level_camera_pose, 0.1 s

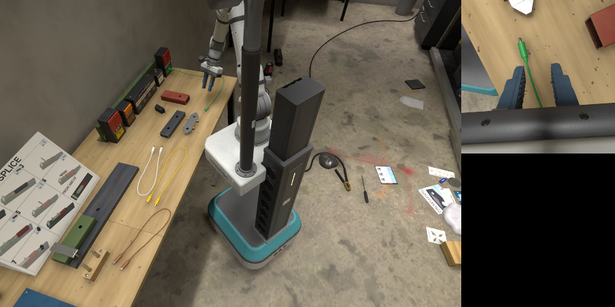R -138 876 1168, -29 89 -35, -78 -1 62, 30. Base. Camera 985, -1 77 63, 100 2 0
R465719542471589465422499562030 B500500500

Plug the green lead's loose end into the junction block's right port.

R468723540478589461413500550030
